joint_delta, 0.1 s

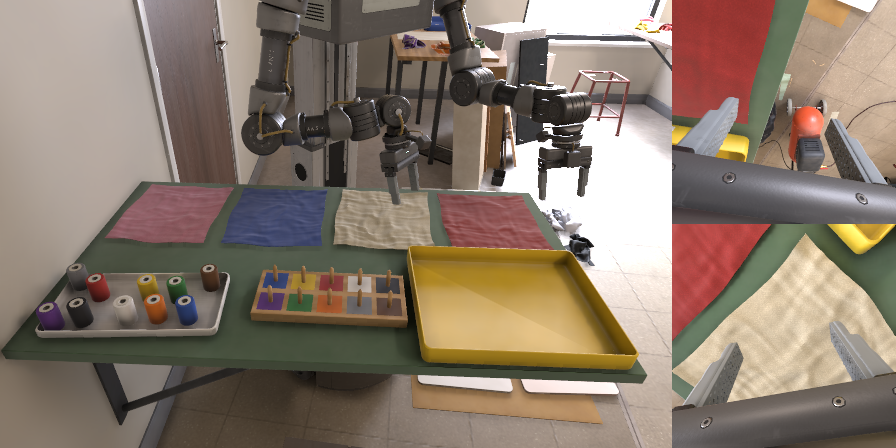R joints -4 18 -40 122 -17 -93 49, 333 -126 99, 31 2 -95, 18 -98 4, 87. L joints 25 -4 -4 76 -27 -86 -9, 605 158 106, 24 -8 -97, 64 76 10, 87. Torso joints 945. Base. Camera 933 -938 664, -60 57 -55, 68 73 1

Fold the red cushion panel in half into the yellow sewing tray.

R513481503480492501464500 L500494519494444501438500 B500500500
